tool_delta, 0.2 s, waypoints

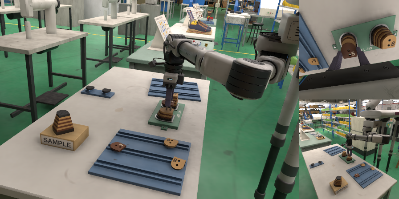R 108 403 954, 0 100 0, 24 0 97, 44. Base. Camera 494, 3 39 92, 100 -8 0

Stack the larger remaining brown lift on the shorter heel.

R500500503500500500491 B500500500
